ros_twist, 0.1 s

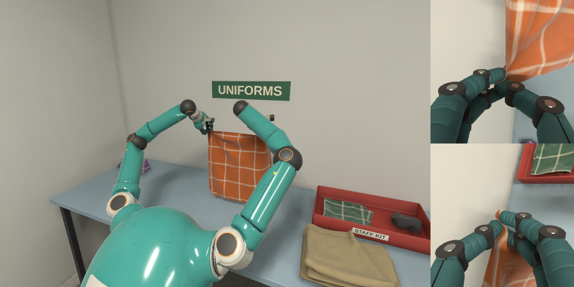R 631 -184 412, 68 -36 -63, -73 -32 -60, 0, tips 0 -7 147, 12 5 147, -12 3 148. L 621 147 410, 78 2 -63, -63 -1 -78, 0, tips 0 0 144, 12 -4 147, -12 -2 147. Base. Camera -417 -470 735, 83 46 -32, 48 -88 -3

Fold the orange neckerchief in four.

right_twist: {linear: {x: 0.139, y: -0.002, z: -0.007}, angular: {x: 0.02, y: -0.19, z: 0.06}}
right_gripper: {position: 0.000}
right_thumb: {thumb_x: 0.000, thumb_y: 0.000, thumb_z: 0.000}
right_index: {index_x: 0.000, index_y: 0.000, index_z: 0.000}
right_middle: {middle_x: 0.000, middle_y: 0.000, middle_z: 0.000}
left_twist: {linear: {x: 0.132, y: 0.000, z: -0.008}, angular: {x: 0.00, y: -0.10, z: 0.04}}
left_gripper: {position: 0.000}
left_thumb: {thumb_x: 0.000, thumb_y: 0.000, thumb_z: 0.000}
left_index: {index_x: 0.000, index_y: 0.000, index_z: 0.000}
left_middle: {middle_x: 0.000, middle_y: 0.000, middle_z: 0.000}
cmd_vel: {linear: {x: 0.000, y: 0.000}, angular: {z: 0.00}}
